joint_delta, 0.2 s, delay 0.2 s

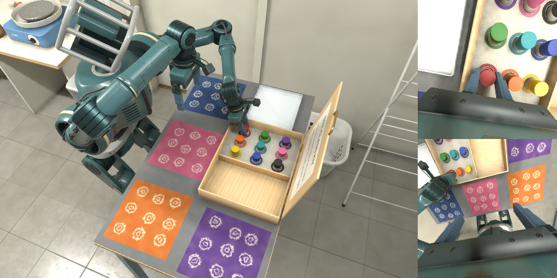R joints 141 16 -97 85 -42 101 -109, 352 -23 405, 0 0 -100, 0 -100 0, 110. L joints 91 47 -102 113 -112 73 -109, 481 180 53, 33 0 -94, 1 -100 0, 31. Torso joints 351. Base. Camera 710 -641 1091, -27 55 -79, 92 38 -5

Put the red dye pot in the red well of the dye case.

R500500500499500500500500 L493498497499491495504492 B500500500
